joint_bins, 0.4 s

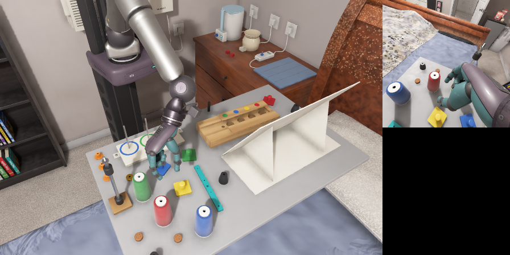R joints 20 45 14 84 111 -50 -37, 648 -224 142, 40 -7 -91, -17 -98 0, 24, tips 15 20 125, 15 74 125, 7 44 74, -10 41 66, -21 39 59. Torso joints 700. Base. Camera 1052 -483 754, -55 48 -68, 66 75 -1

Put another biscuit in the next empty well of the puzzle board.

153 156 128 87 134 140 89 64 128 128 128 128 128 128 128 128 128 128 128 128 128 128 128 128 128 128 128
